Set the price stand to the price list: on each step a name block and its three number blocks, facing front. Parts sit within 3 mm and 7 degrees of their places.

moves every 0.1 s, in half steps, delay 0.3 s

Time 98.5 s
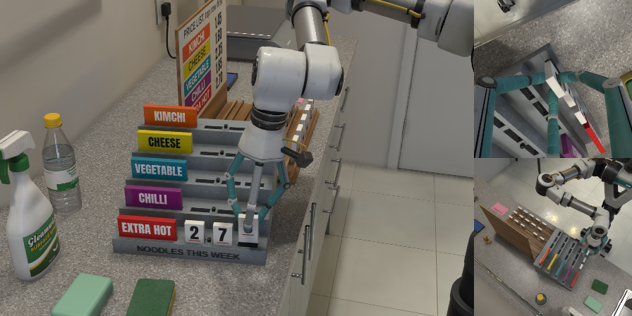C529 R506661475486599502408487462016t500485699i512506700m487507700e542572560

R501512498
R502514496
R502514496
R502510496
R502506496
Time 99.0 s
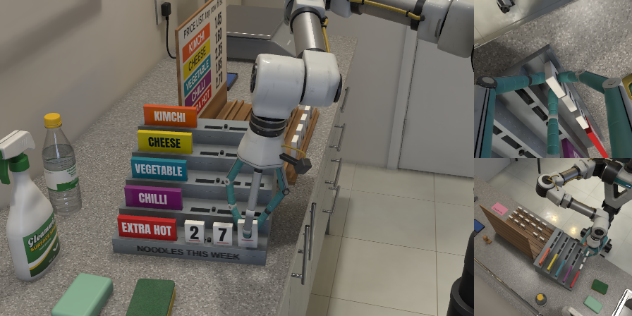C529 R506664475486599502408487463016t500485699i512506700m487507700e541574560

hold
hold
hold
Rt500488500i511506500m489506500
Rt500489499i509505499m491505499
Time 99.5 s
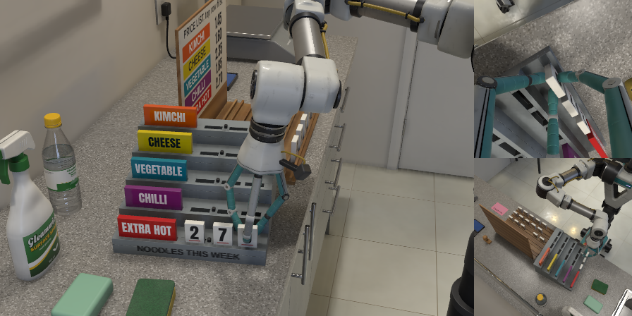C529 R506666475486599502408487463016t500485699i512506700m487507700e541575560

Rt500489500i509506499m491505499
Ri506504500m494503500
Rt500500501i503502501m498501501
Ri501501501
hold
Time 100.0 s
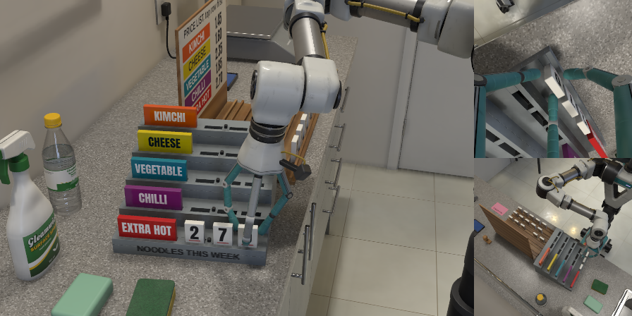C529 R506666475486599502408487462041t500472699i522513699m477513699e541575560

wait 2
R501478498
R502454501500498500500
R508428511501490498500e520454518
R517412526503480499500e533446533
R524412542504468497500e546450548
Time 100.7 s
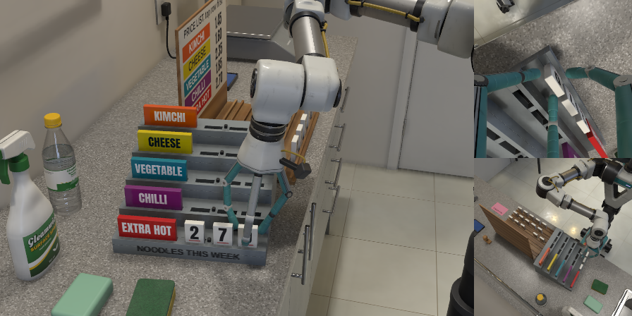C529 R506663475486599502408487462041t500473699i524514699m476514700e541574560

R529422556504460497500e556462560
R533432571503456495500e569470570
R536438583503454495500e580476578
R540444594504454495500
R542450604504454495500
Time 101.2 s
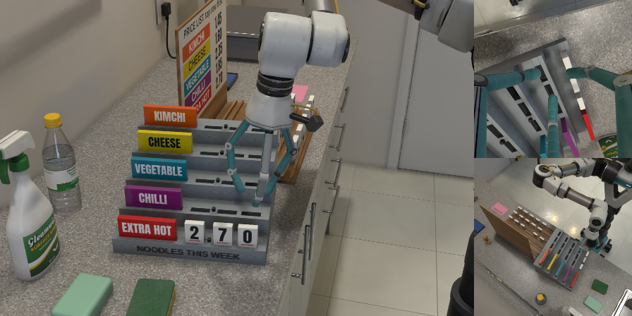C529 R511646485487599500419489442041t500473699i524514699m476514700e551564571

R542456613504456495500
R541462619504456495500
R541470623505456494500
R538480624505456494500e618520565
R538488626504456495500
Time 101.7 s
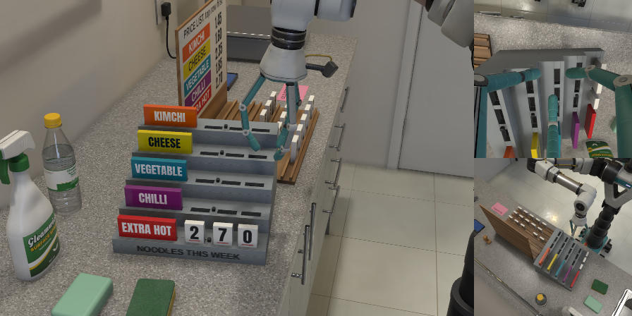C529 R519636508490599498443493418041t500473699i524514699m476514700e573563588

R537494628504456495500
R535502627504456495500
R535510627504454495500
R532520624504454495500
R531528621504454495500
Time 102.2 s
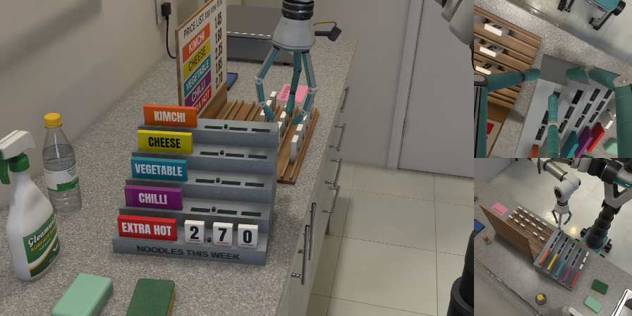C529 R528634540494600497476496403041t500473699i524514699m476514700e598569601

R530536614506454496500
R527546606506454496500
R526558599506458496500
R525568592504466495500
R523576573504476497500
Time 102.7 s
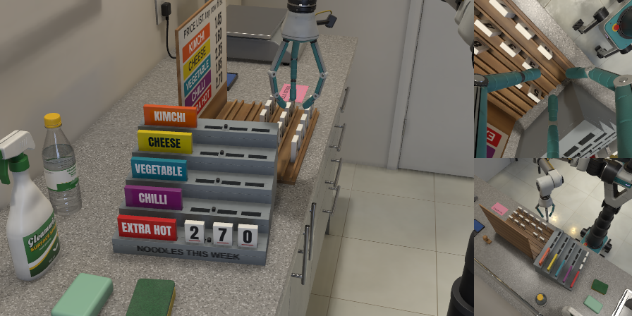C529 R534640563498600498507498400041t500473699i524514699m476514700e617578605

R517578552503484499500
R510566529
R505548513
R502526501
hold
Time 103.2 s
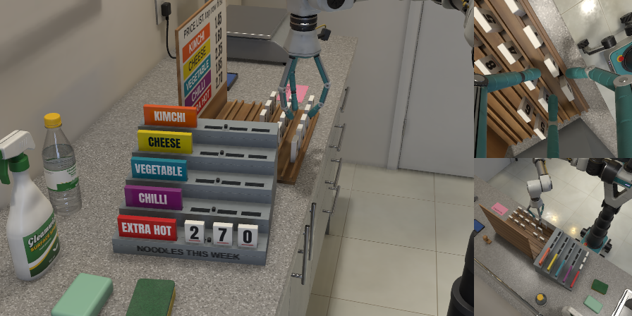C529 R538656579500600499525499403041t500473699i524514699m476514700e626584605

R502500496
hold
hold
R502516496
R502536496
R502544496e504502502
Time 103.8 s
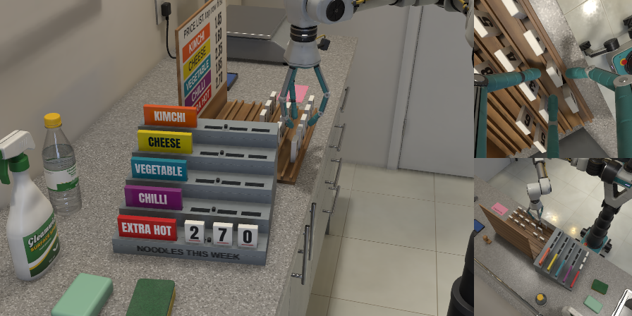C529 R539660579500600500525500403041t500473699i524514699m476514700e627585605

R501538498
R501522498
hold
hold
R502498496
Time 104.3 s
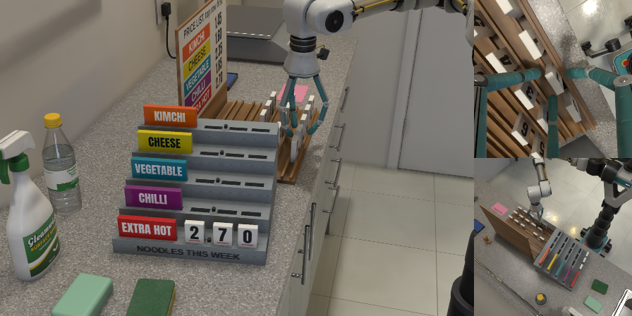C529 R539667579500600500525500403041t500473699i524514699m476514700e626585605

hold
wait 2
Rt500511500i490494500m510494500
Ri489494500
Ri490494500
hold
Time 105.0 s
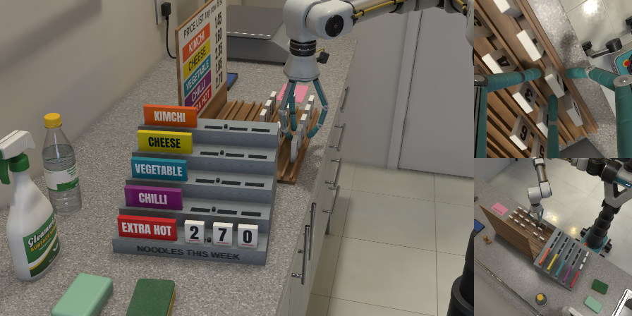C529 R539668579500600500525500403029t500480699i518511700m482510700e626585605

Rt500501500
Ri497498499
Rt500502500i495497499m502500499
Rt500503500i494497498m503500499
Ri494496498m504500499
Ri493496497m505500499
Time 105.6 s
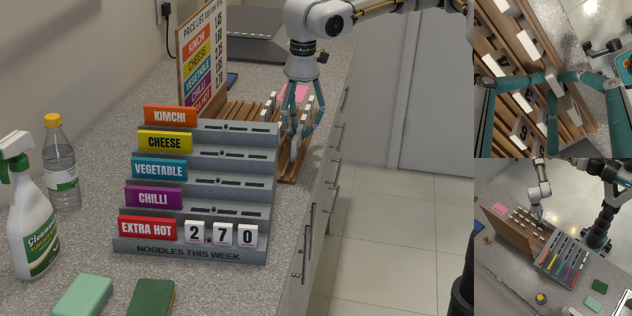C529 R539668579500600500525500403018t500484700i512507700m486508700e626585605

Ri493495497
Rt500502499m505500499
hold
hold
R501478498
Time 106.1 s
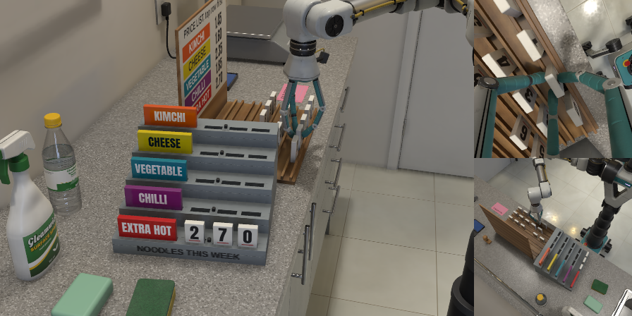C529 R539668579500600500525500403017t500485700i512507700m487508699e626585605

R502454496
R498422495500506500500
R498398490500514500500
R491386482500524500500
R486384473500532500500
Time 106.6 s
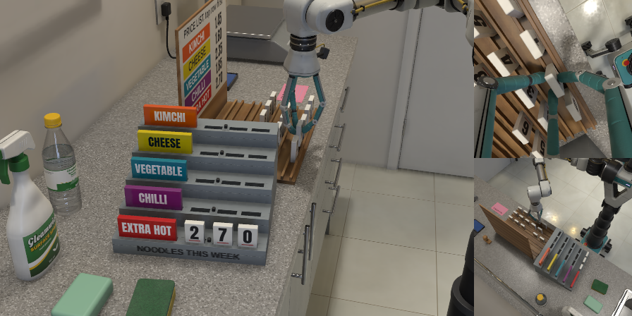C529 R538660579500600500523500403017t500485700i512507700m487508699e626584605

R480390462500538500500
R474398452500542500500e455464496
R467410440498544499500e439456493
R458420429499544497500
R453430418499544497500
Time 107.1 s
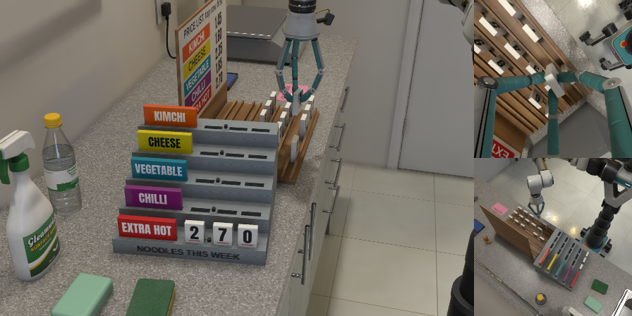C529 R535639574499600500501500400017t500485700i512506700m487508699e620579605

R446442408500544500500
R441452401500544500500
R437464395500544500500e406454469
R435476390498544499500
R432484386497542501500
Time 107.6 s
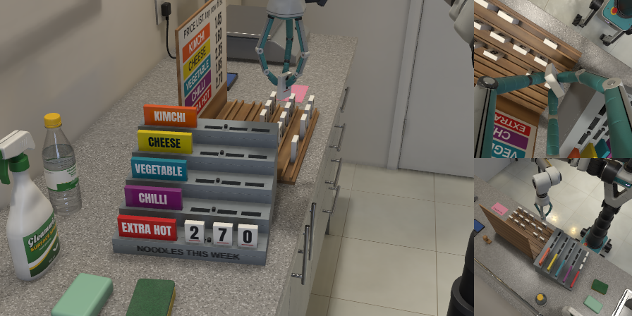C529 R524624557500600500468500405017t500485700i512506700m487508699e602569601

R432494386499542502500
R432504386499540502500e406474446
R434514387499540502500
R434520387497540501500
R435530390497542501500
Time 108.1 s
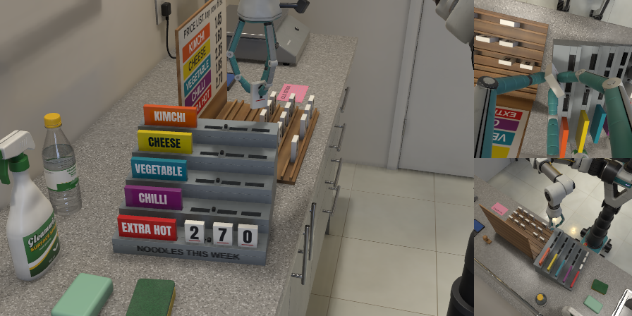C529 R507622530500600500437500422017t500485700i512506700m487508699e578560591

R436538392499542502500e416500434
R438546398499542502500e422502432
R444554403499542502500
R448566409499538502500
R453578418499530502500
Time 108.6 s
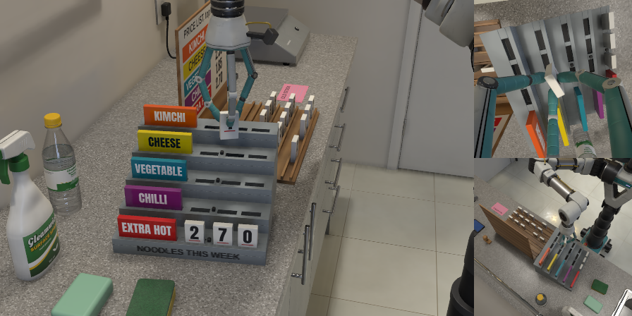C529 R494629510500600499418500443017t500485700i512506700m487508699e558558575

R464582436499520502500
R477578456499512502500
R488564474e482532487
R495546487e491524496
R500526496e497514501
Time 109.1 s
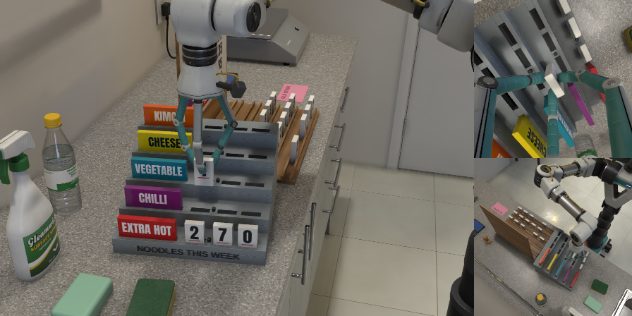C529 R484646494500600499408500461017t500485700i512506700m487508699e545564563

Re501504503
hold
hold
hold
R502504496
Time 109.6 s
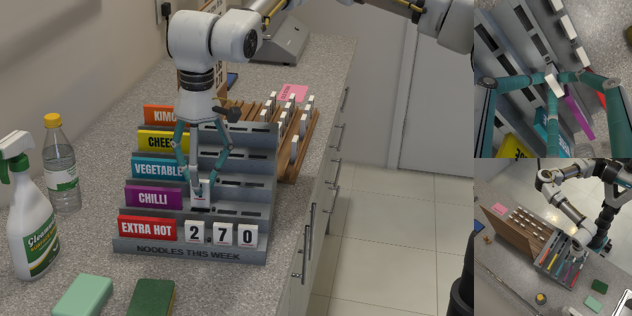C529 R484652492499600499408499462017t500485700i512506700m487508699e544567562

R500510496500502500500
R502514496
R502512496
R502510496
R502510496
R502512496
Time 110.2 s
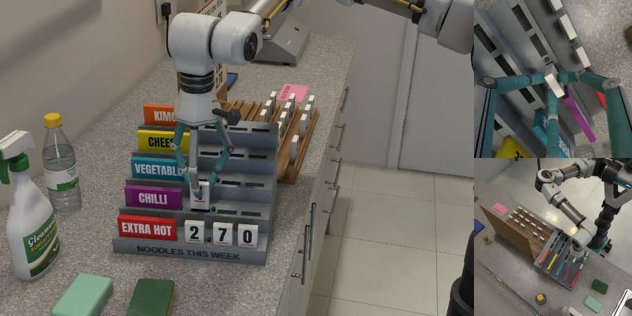C529 R483654492500600499407499463017t500485700i512506700m487508699e543568562

R501514498
R501514498
R501510498
R502506496
hold
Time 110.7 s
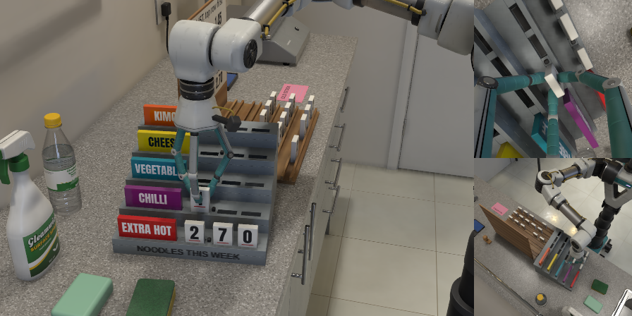C529 R484657492500600499407499463017t500485700i512506700m487508699e543570562

hold
hold
Rt500489500i511506500m489506500
Rt500491499i510505499m491505499
Rt500491499i510505499m491505499
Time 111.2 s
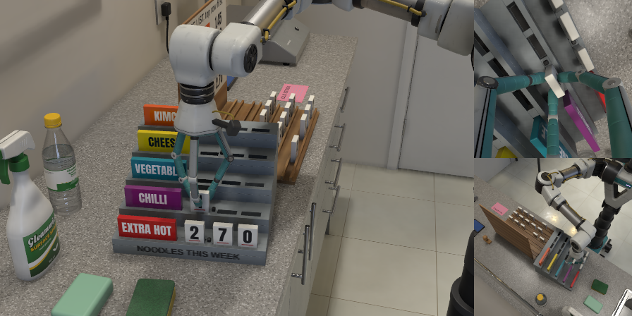C529 R483658492499600499407499463017t500485699i512507699m487508699e543570562

Rt500494500i506504500m495503500
Rt500497501i502502501m498501501
Rt500500501m500500501
hold
hold
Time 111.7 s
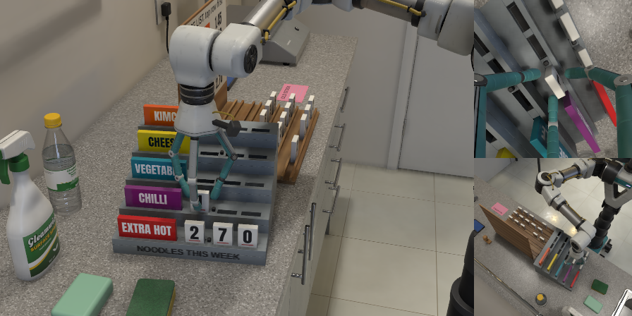C529 R484658492500600499407499463043t500472700i524514699m476514699e543570562

hold
R501476498
R502454501500498500500
R506424512500490500500
R510408525502482501500
R516410541502470501500e534462532
R520420556502462501500e539468539
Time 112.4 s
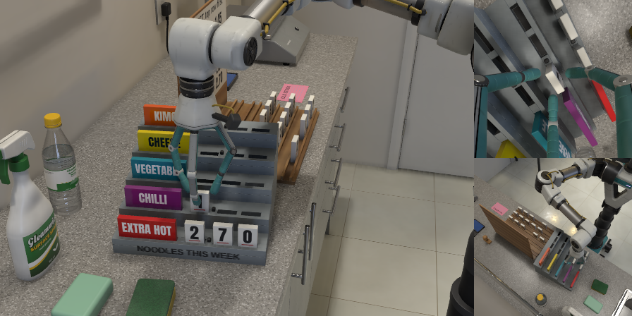C529 R484652493499600499408499461041t500473700i524513700m477514699e544568562

R526436572501456498500e548478549
R529448584501456498500
R532460600501456498500
R535468608500454500500
R540478616503454499500e576510569
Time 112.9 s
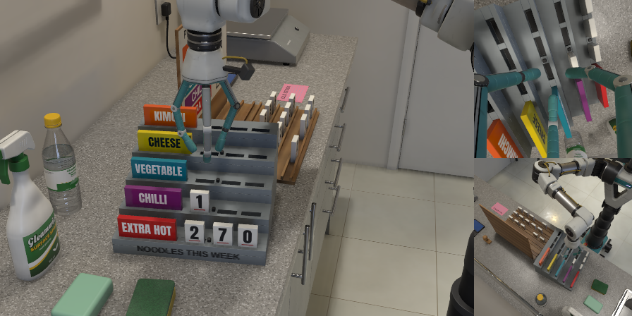C529 R488636506499600499422499438041t500473700i524513700m477514699e553561572

R542488622503456499500e581512567
R541498623503456499500
R540506625500458500500
R540512625503458499500
R542518626503458499500
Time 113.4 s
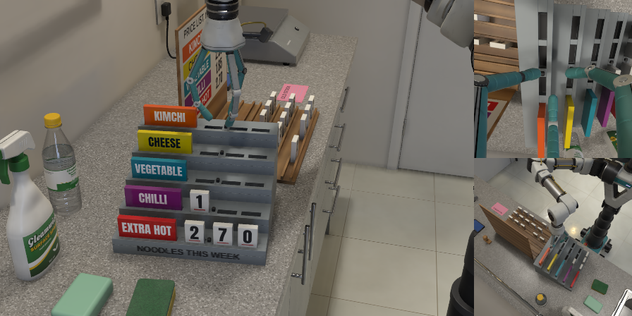C529 R496632532499600499447499415041t500473700i524513700m477514699e570563587

R541524623503458499500e583528544
R542530622502458501500
R540534621502458501500
R541538619502458501500
R538544616503456499500
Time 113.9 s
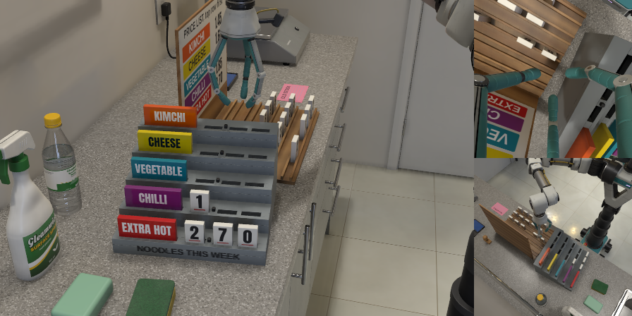C529 R504636560500600499476499403041t500473700i524513700m477514699e588570598

R537548613503456499500
R535552608502458501500e555528515
R534554600502462501500e554522512
R531556588502468501500
R526558572502476501500
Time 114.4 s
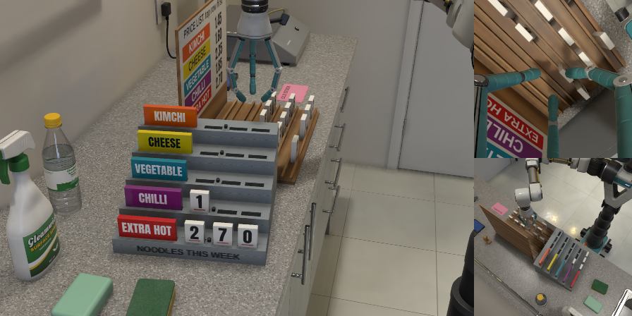C529 R513647585500600499508499400041t500473700i524513700m477514699e603578603

R515550547502484501500
R510540525
R505522509
hold
R502500496
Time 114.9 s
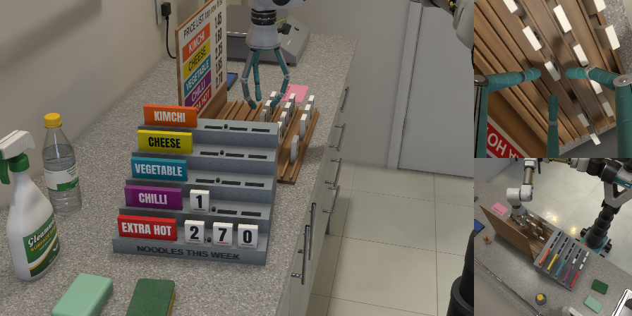C529 R517659600500600499525500403041t500473700i524513700m477514699e609581604

hold
hold
hold
hold
hold
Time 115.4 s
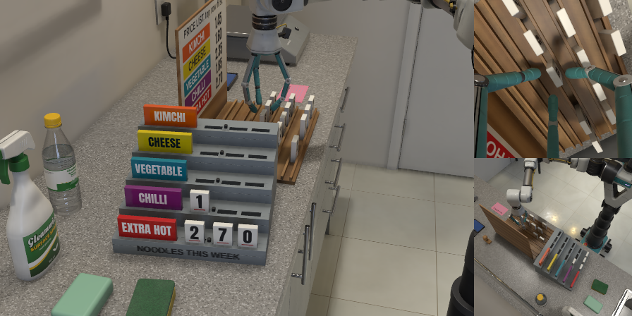C529 R517660601500600500526500403041t500473700i524513700m477514699e610582604

hold
hold
R501514498
R501534498
R501544498
R501538498
R502524496
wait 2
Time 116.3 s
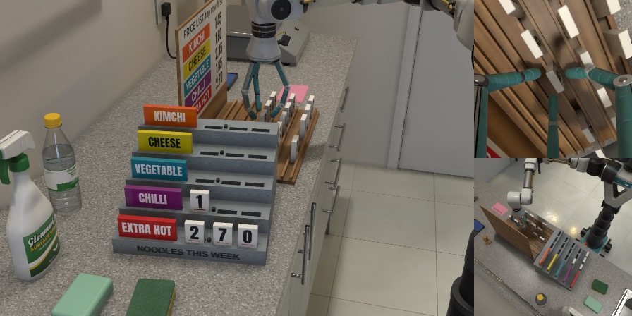C529 R517667601500600500526500403041t500473700i524513700m477514699e609584604

hold
hold
Rt500511500i489494500m510494500
hold
Ri490495500
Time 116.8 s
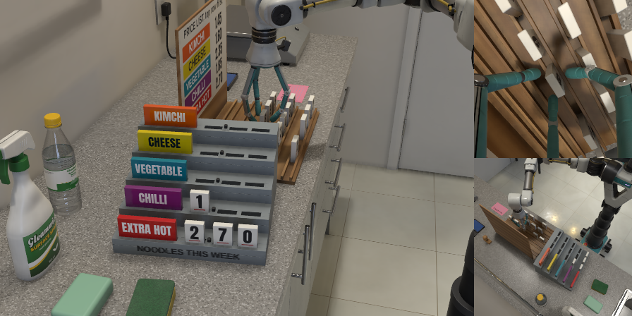C529 R517668601500600500526500403040t500474700i523513700m477513699e609584604

Ri496498500
Rt500501500i498498500
Ri496497499
Rt500502500i495496499m502500500
Rt500503499i494496498m503500500
Rm504500500
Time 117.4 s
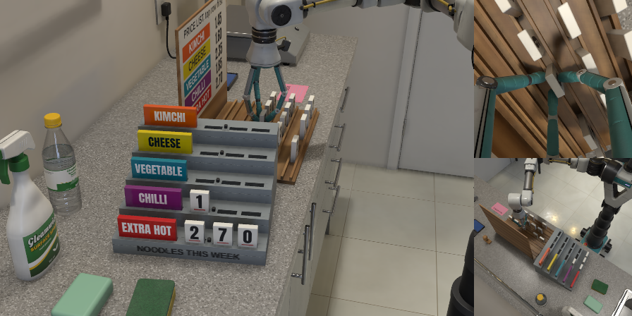C529 R517668601500600500526500403019t500484700i513507700m486508700e609584604

Rt500504498i494496497m504500499
Ri493496496m505500498
Rt500503499i493495496
Rt500502500i492495496
hold
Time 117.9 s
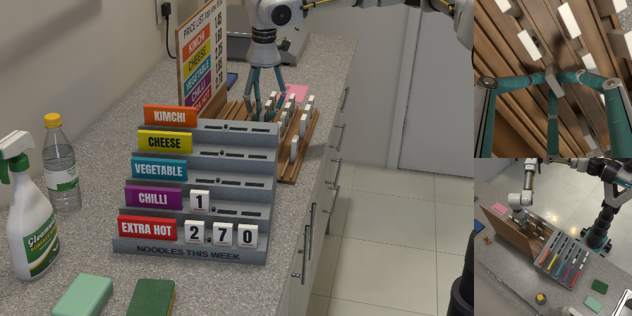C529 R517668601500600500526500403017t500485699i512507700m487508700e609584604

R502486496
R502466496500502500500
R499438488500508500500
R499412475500514500500
R494396457500524500500e493470497
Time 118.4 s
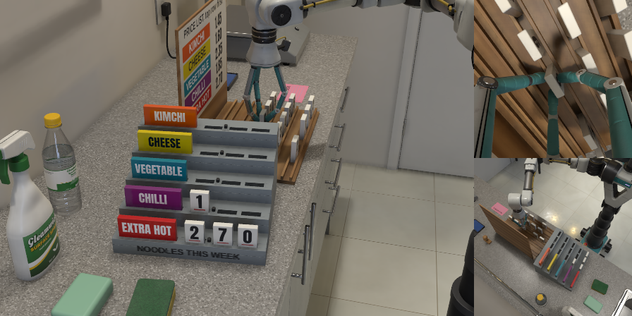C529 R517667601500600500526500403017t500485699i512507699m487508699e609584604

R491396440500534500500e480464495
R487402421500540500500
R485412406499542497500
R483418395499542497500
R481426387498542499500
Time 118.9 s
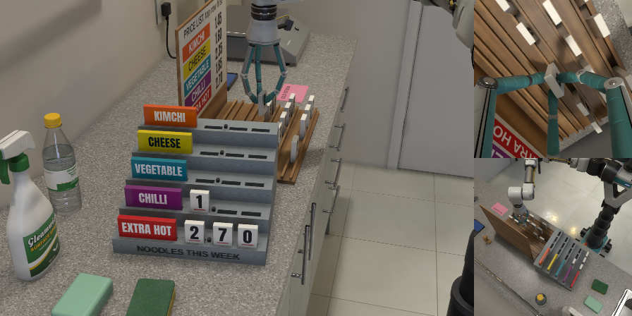C529 R516649593499600500510500400016t500485699i512507699m487508699e607578603

R480434380500540500500
R479442377500538500500e441464479
R478448374498538499500e437462474
R479456373498538499500e437458470
R479462371498538499500
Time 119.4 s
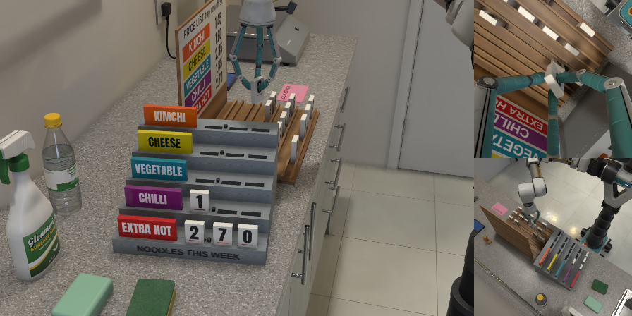C529 R511633570499600500479500402016t500485699i512507699m487508699e596571600

R478468368498538499500
R478474365497538501500
R478482365499538502500e427468452
R478490365500540500500e427468448
R479498366500542500500e425472443
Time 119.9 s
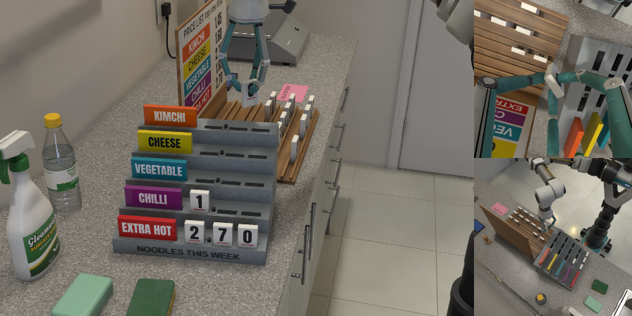C529 R506624543500600500452500412016t500485699i512507699m487508699e580562592

R478510370498544499500e428480442
R480522375497546501500e433486441
R481532387497546501500e439490442
R484542399499546502500e445500447
R487556412499542502500e449512454
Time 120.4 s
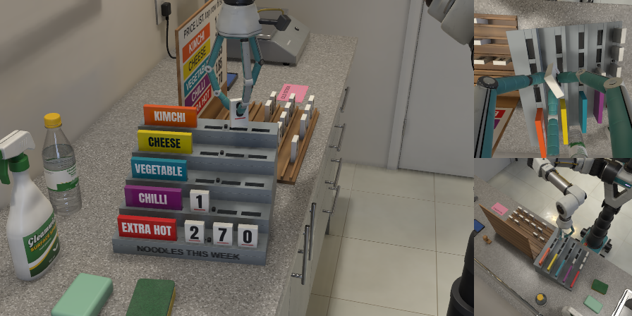C529 R501624514500600500427500431016t500485699i512507699m487508699e563555578

R489576424499536502500e454528462
R491588440497528501500e459536470
R495594460
R498580477499508502500
R503562488
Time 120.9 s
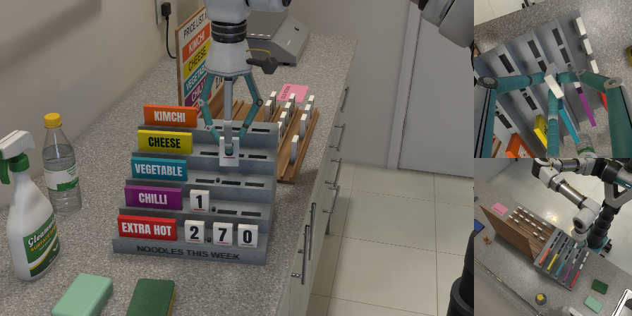C529 R497636495500600500410500457016t500485699i512507699m487508699e551558567

R503538493
R502520496
hold
hold
hold
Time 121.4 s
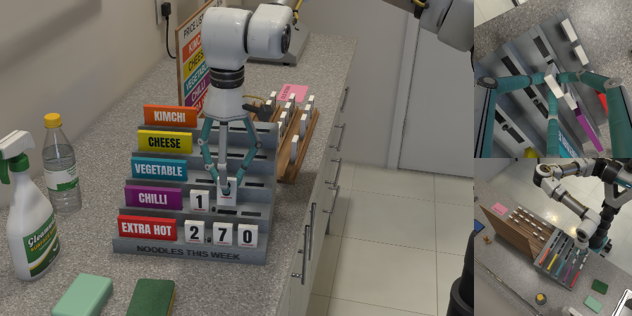C529 R496651491499600500407499462016t500485699i512507699m487508699e547564566

hold
R502498496504500500500
R503500495507500499500
R503504495509500500500
R503506495507500499500
R502506496
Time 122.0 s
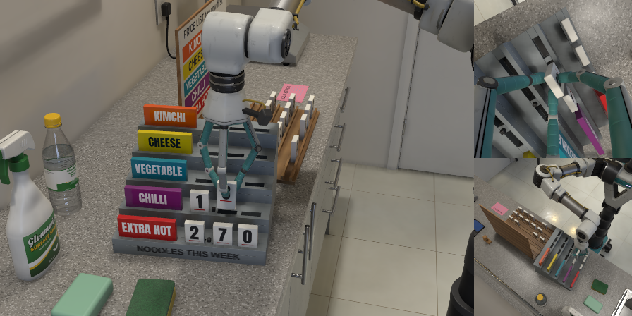C529 R496652491499600501407500462016t500485699i512507699m487508699e547564565

R502506496
R502506496
R504506497
R503508499
R501508498
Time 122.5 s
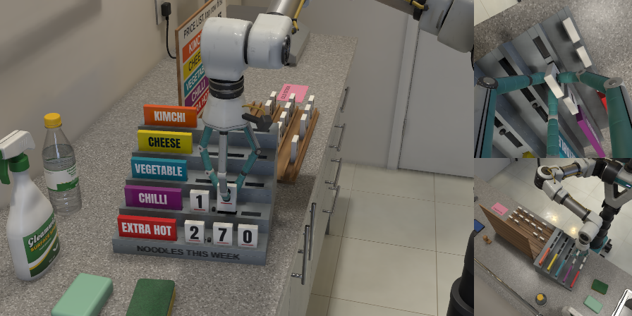C529 R496653490500600504407502462016t500485699i512507699m487508699e545564563

R501512498
R501514498
R502514496
R502510496
hold
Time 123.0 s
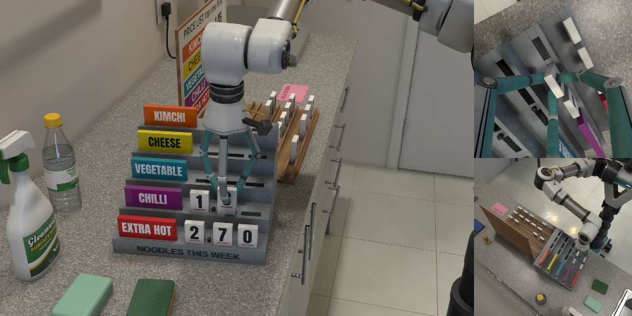C529 R496656490500600504407502462016t500485699i512507699m487508699e545566563

hold
hold
Rt500488500i511506500m489506500
Rt500490499i510506499m490506499
Rt500490499i510506499m490506499
